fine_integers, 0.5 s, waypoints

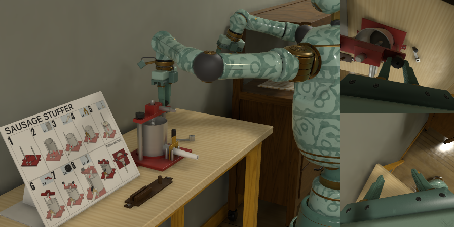R 650 -94 208, 32 11 -94, -43 -87 -25, 71. L 453 453 182, 0 0 -100, 31 -95 0, 30. Base. Camera -857 1685 727, 68 -66 -31, -69 -72 0
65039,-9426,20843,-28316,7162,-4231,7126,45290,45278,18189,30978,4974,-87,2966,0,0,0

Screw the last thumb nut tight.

65148,-9402,20780,-28323,7163,-4221,7126,45623,45529,18127,28741,-13024,43,0,11,-17,-5
